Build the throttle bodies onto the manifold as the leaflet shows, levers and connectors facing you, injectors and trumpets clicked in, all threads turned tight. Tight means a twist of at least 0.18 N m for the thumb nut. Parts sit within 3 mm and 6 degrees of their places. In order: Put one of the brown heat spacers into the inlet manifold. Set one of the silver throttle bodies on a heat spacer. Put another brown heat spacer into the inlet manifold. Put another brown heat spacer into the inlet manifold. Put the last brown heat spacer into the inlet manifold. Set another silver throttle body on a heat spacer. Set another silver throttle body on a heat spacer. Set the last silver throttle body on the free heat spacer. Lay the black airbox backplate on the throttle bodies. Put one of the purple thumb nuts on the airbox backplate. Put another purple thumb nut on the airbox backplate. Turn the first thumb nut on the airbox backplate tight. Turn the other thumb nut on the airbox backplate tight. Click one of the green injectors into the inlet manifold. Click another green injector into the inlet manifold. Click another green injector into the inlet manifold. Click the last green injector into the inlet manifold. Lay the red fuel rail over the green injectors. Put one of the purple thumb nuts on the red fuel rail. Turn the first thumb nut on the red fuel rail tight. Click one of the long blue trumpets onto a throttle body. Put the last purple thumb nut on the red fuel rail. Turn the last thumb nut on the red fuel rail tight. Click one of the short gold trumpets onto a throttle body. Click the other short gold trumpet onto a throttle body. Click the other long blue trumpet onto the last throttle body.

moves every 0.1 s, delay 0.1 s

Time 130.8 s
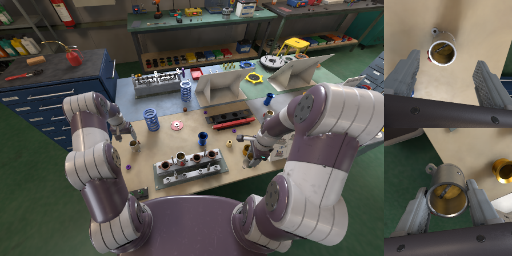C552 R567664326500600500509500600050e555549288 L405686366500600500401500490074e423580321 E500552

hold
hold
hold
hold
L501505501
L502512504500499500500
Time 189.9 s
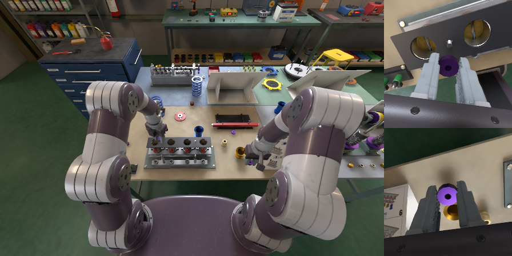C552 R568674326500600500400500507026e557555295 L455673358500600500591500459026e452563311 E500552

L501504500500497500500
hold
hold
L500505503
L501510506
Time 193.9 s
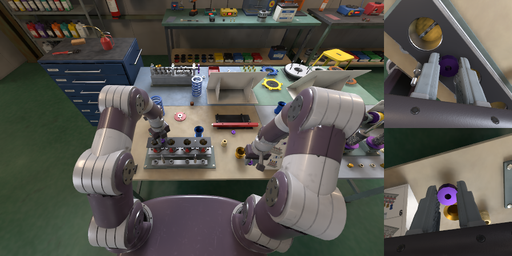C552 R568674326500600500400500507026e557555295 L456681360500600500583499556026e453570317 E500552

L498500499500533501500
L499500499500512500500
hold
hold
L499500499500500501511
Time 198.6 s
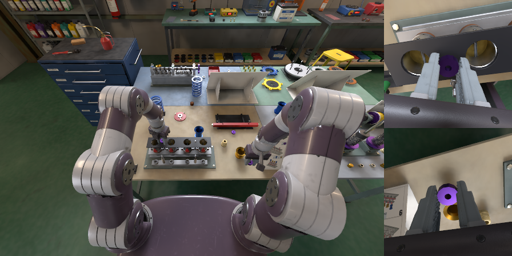C552 R568674326500600500400500507026e557555295 L456681360500600500595500468026e453570316 E500552

L500500499500546500500
L500500499500556500500
L500499499500556500500
L500499499500556500500
L501499499500556500500
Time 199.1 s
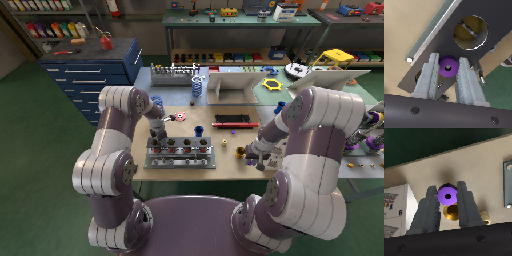C552 R568674326500600500400500507026e557555295 L456681360500600500539500408026e453570316 E500552

L501499498500556500500
L501499498500556500500
L501499497499556500500
L501499497499556500500
L501499497499556500500
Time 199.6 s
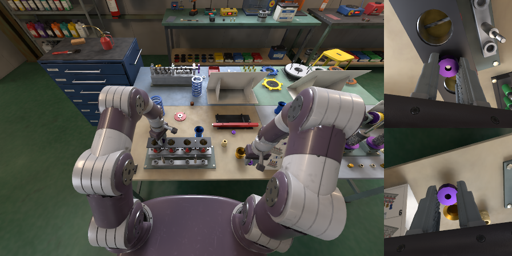C552 R568674326500600500400500507026e557555294 L456681360500600501434500425026e453570316 E500552

L500499497499556500500
L500499496499556500500
L500499496499556501500
L500499496499556501500
L499499496499556501500
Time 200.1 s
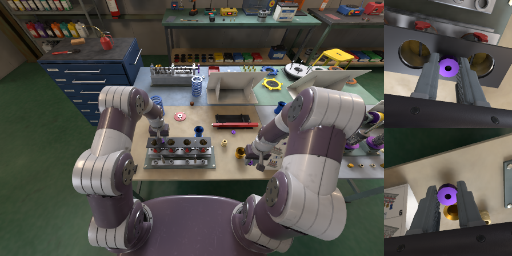C552 R568674326500600500400500507026e557555294 L456682360500600501400500508026e453570316 E500552

L499499496499556501500
L499499496499556501500
L498499496499556501500
L498499497499556501500
L498499497499556501500
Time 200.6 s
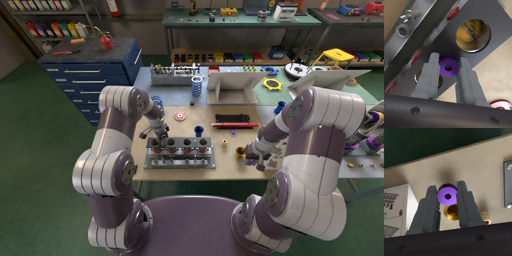C552 R568674326500600500400500507026e557555294 L457682360500600500455500589026e453570316 E500552

L498499497500556500500
L498499497500556500500
L497499498499556501500
L498499498500556501500
L498499498500556500500
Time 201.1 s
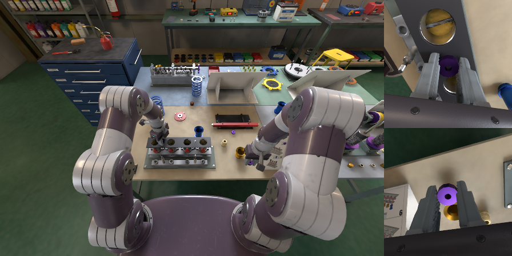C552 R568674326500600500400500507026e557555294 L456682360500600500554500584026e453570316 E500552

L498499499500556500500
L498499499500552500500
L498499499500533500500
hold
L499498499500502500500
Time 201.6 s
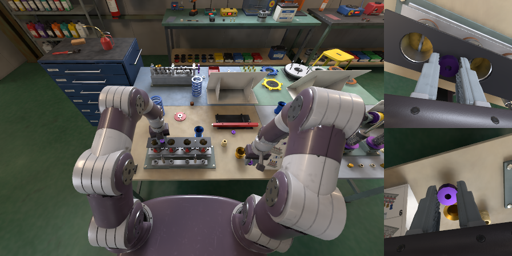C552 R568674326500600500400500507026e557555295 L456682360500600500598500519026e453570317 E500552

hold
hold
L499498499500500500511
hold
hold
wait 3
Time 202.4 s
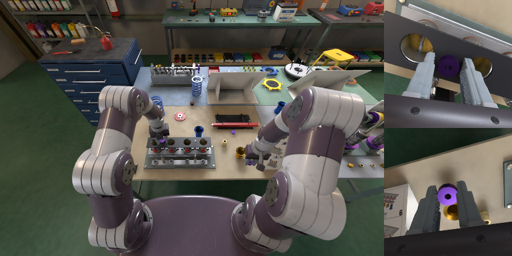C552 R568674326500600500400500507026e557555295 L456681360500600500598500519037e453570316 E500552

L500500499500496500500
L500500499500477500500
L500500499500456501500
L499499499500446501500
L499499499500444500500
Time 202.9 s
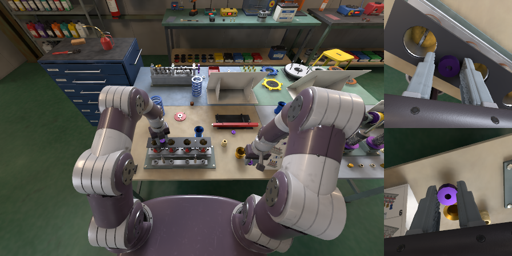C552 R568674326500600500400500507026e557555295 L456682360500600500582500558037e453570317 E500552

L499499499501444500500
L500499499501444500500
L500499499500444500500
L500499499500444500500
L500499500500444500500
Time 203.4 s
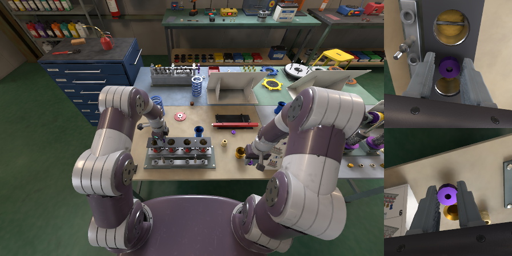C552 R568674326500600500400500507026e557555295 L456681360500600500503500600037e453570317 E500552

L500499499500444500500
L499499499500444500500
L500499499500444500500
L500499499500444500500
L500500499501444500500
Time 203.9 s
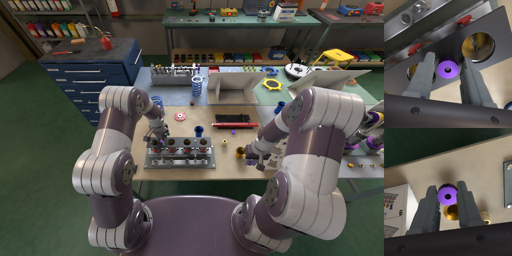C552 R568674326500600500400500507026e557555295 L456681360500600500416500554037e453570317 E500552

L499500499501444500500
L500499499500444500500
L500499499500444500500
L500499499500444500500
L499499499500444500500
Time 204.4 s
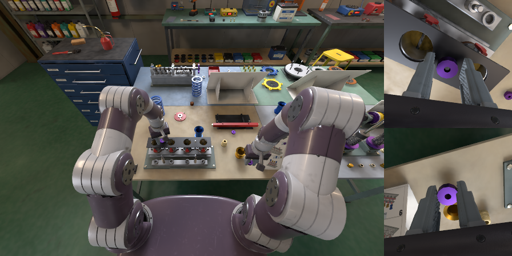C552 R568674326500600500400500507026e557555295 L456681360500600500410500456037e453570317 E500552

L499499499501444500500
L500499499501444500500
L500499499501444500500
L500499499500444500500
L500500499500444500500
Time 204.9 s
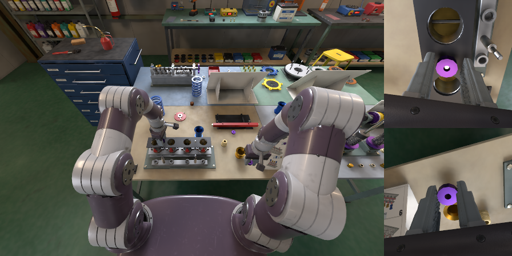C552 R568674326500600500400500507026e557555295 L456681360500600500492500400037e453570316 E500552

L500500499501444500500
L500499499501444500500
L499499499500445500500
L499499499500448500463
L500500499500467500500
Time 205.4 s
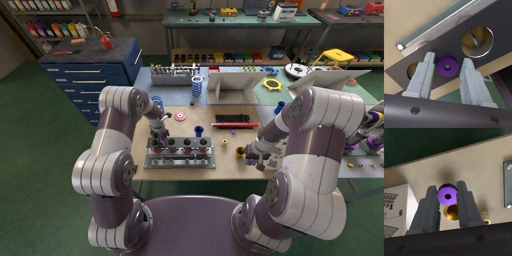C552 R568674326500600500400500507026e557555295 L456681360500600500581500441037e453570317 E500552

hold
L500500499500498500500
hold
hold
hold
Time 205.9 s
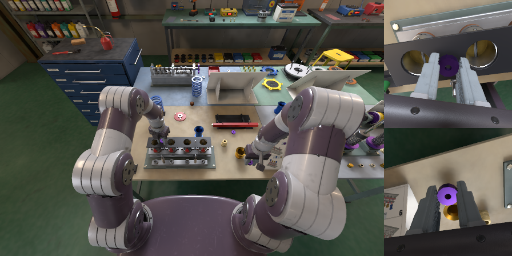C552 R568674326500600500400500507026e557555295 L456682360500600500595500468026e453570317 E500552

hold
L500500499500523500500
L500500499500546500500
L500500499500556500500
L500500499500556500500
L500500499500556500500
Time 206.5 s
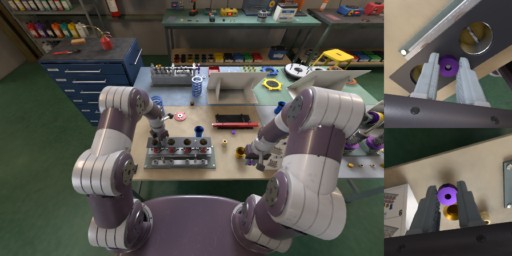C552 R568674326500600500400500507026e557555295 L456682360500600500549500413026e453570316 E500552

L501500499500556500500
L501500498499556500500
L501500498499557500500
L501500497499557500500
L501500497499557500500
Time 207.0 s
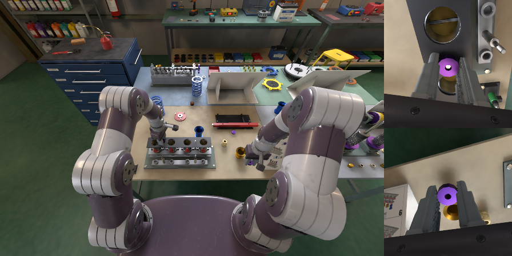C552 R568674326500600500400500507026e557555294 L456682361500600501459500409026e453570316 E500552

L501500497499556500500
L501500496499556500500
L500500496499556500500
L500500496499556501500
L500500496499556501500
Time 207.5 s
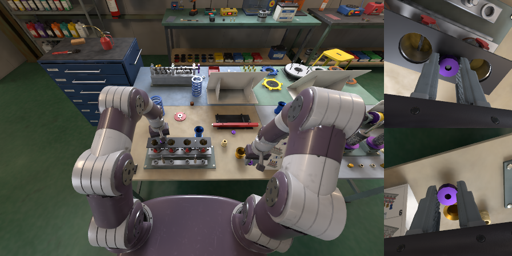C552 R568674326500600500400500507026e557555294 L456682361500600501400500498026e453570316 E500552

L499500496499556501500
L499500496499557501500
L499500496499556501500
L498500496499556501500
L498500496499556501500
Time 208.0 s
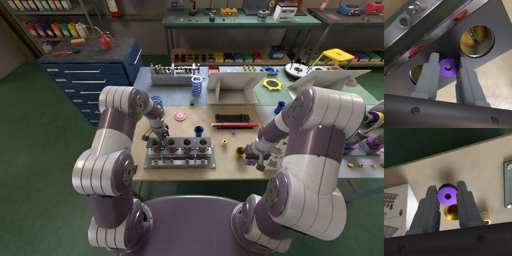C552 R568674326500600500400500507026e557555294 L456682361500600501438500578026e453570316 E500552

L498500497499556501500
L498499497499556500500
L497499497499556500500
L497499498499556500500
L497499498500556501500
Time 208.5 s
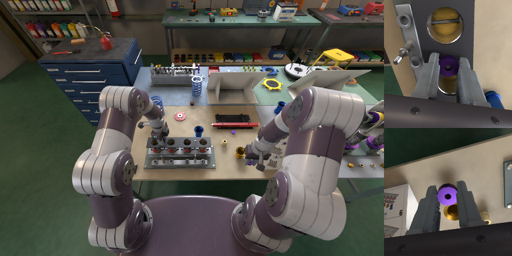C552 R568674326500600500400500507026e556555294 L456682360501600500535499594026e453570316 E500552

L498499498500556501500
L498499499500556501500
L498499499500552500500
L498499499500533501500
L498499499500513501500
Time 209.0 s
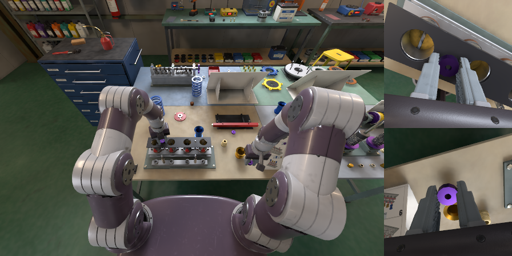C552 R568674326500600500400500507026e557555295 L456682360500600500598500521026e453570316 E500552

hold
hold
L499499499500500500511
hold
hold
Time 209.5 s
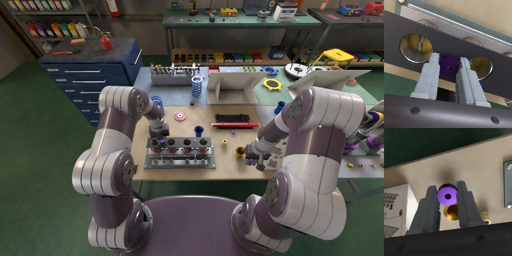C552 R568674326500600500400500507026e557555295 L456682360500600500598500519037e453570316 E500552

L499499500
L500499500500496501500
L500499499500477500500
L500499499500456500500
L499499499500445500500
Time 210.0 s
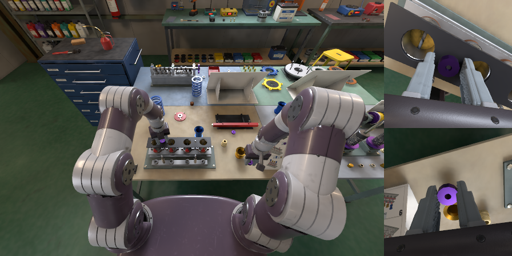C552 R568674326500600500400500507026e557555295 L456682360500600500592500540037e453570317 E500552

L499499499500444500500
L500500499500444500500
L500500499500444500500
L500499499500444501500
L500499499500444501500
